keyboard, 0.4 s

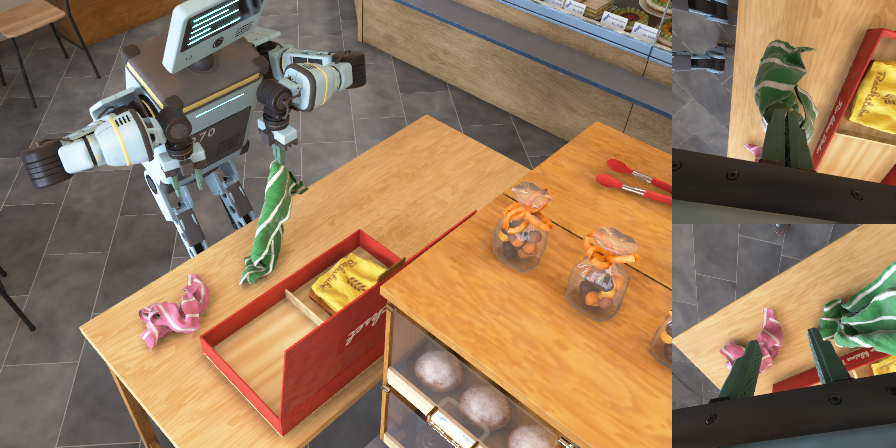R -418 1140 1333, 0 100 0, 89 0 46, 50. L -178 1126 1428, -1 100 0, 68 1 -73, 2. Base. Camera 1433, -1 69 72, 100 2 0

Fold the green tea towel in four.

L> r46 s3 x1
